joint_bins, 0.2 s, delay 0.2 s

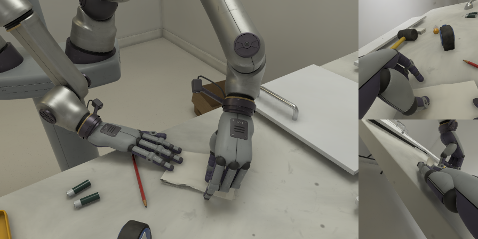R joints -43 78 99 -10 -38 -11, 457 280 687, 15 34 -93, 48 80 37, 33, tips 61 115 82, 33 158 106, 6 170 111, -22 160 106. L joints 27 50 69 42 33 -69, 614 409 759, 6 -30 -95, -98 17 -12, 13, tips 17 -27 136, 25 -76 138, 6 -36 99, -11 -31 88. Camera 1000 293 1222, -79 12 -60, 18 98 -4

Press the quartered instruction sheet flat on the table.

117 127 126 146 125 127 75 128 128 128 128 128 128 128 128 128 128 129 128 128 128 128 128 128 128 32 128 128 128 128 128 128 128 128 128 128 128 128
